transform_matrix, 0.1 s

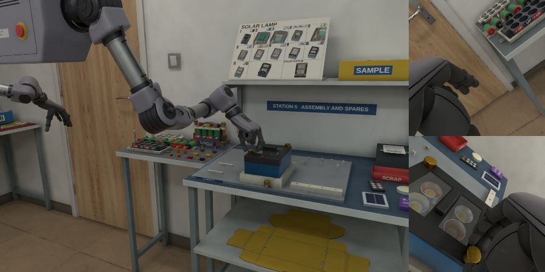R 423 -531 128, 1 0 -100, 3 -100 0, 24, tips 14 28 123, 22 66 125, 5 67 125, -12 42 57, -28 39 52. L 275 360 178, 0 0 -100, -100 0 0, 96, tips 15 12 123, 26 -105 124, 5 -106 125, -16 -106 122, -40 -102 103. Base. Camera -634 -919 451, 85 47 -23, 48 -88 -3
right matrix: 1.000 0.028 0.005 0.423 0.028 -1.000 -0.002 -0.531 0.005 0.003 -1.000 0.128; gripper: 0.024; thumb: 0.014 0.028 0.123; index: 0.022 0.066 0.125; middle: 0.005 0.067 0.125; ring: -0.012 0.042 0.057; little: -0.028 0.039 0.052
left matrix: 0.000 -1.000 0.000 0.275 -1.000 0.000 0.000 0.360 0.000 0.000 -1.000 0.178; gripper: 0.096; thumb: 0.015 0.012 0.123; index: 0.026 -0.105 0.124; middle: 0.005 -0.106 0.125; ring: -0.016 -0.106 0.122; little: -0.040 -0.102 0.103
base: 0.000 0.000 0.000

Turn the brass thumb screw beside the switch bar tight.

right matrix: 0.999 0.045 0.005 0.422 0.045 -0.999 -0.002 -0.531 0.005 0.002 -1.000 0.128; gripper: 0.028; thumb: 0.015 0.025 0.124; index: 0.022 0.068 0.125; middle: 0.005 0.068 0.125; ring: -0.012 0.040 0.064; little: -0.027 0.038 0.058
